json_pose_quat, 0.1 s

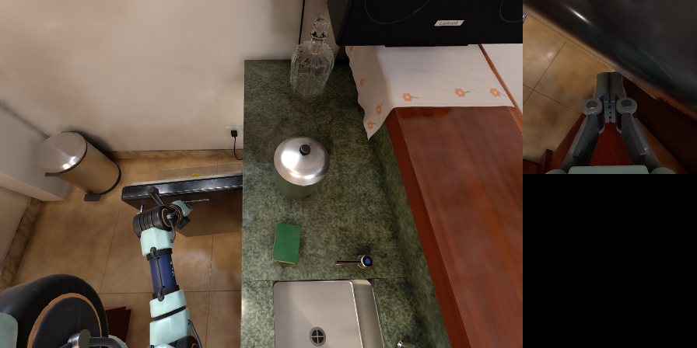R -49 288 648, 5 41 -91, 72 61 31, 0. Base. Camera 201 59 1437, 1 41 -91, 100 -2 0
{"arm": {"position": [-0.049, 0.288, 0.648], "rotation": [0.060, -0.391, -0.896, -0.201], "gripper": 0.000}, "base": [0.000, 0.000, 0.000]}

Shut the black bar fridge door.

{"arm": {"position": [-0.056, 0.331, 0.649], "rotation": [0.042, -0.355, -0.905, -0.232]}}
